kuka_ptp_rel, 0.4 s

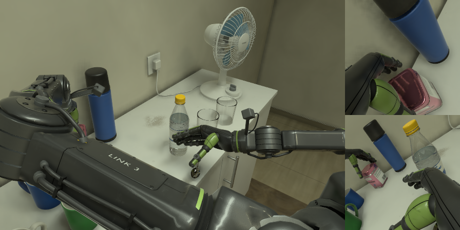R joints 67 12 -87 94 -157 24 -57, 458 227 119, -20 90 -38, 98 22 0, 96, tips 15 -12 123, 21 106 124, 4 106 125, -13 107 122, -28 104 102. L joints -60 122 37 62 113 -38 6, 587 545 116, -2 0 -100, -98 -19 2, 96, tips 15 12 123, 21 -106 124, 4 -106 125, -13 -107 122, -28 -104 102. Torso joints 374. Camera -72 346 585, 83 -13 -55, -15 -99 2

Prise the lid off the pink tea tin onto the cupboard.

R: PTP_REL {A1 -0.10, A2 -0.05, A3 -0.01, A4 -0.12, A5 -0.08, A6 -0.08, A7 -0.02}
L: PTP_REL {A1 -0.32, A2 0.68, A3 -2.15, A4 -0.13, A5 2.08, A6 1.93, A7 -0.68}
SET_torso({t1 0.9})
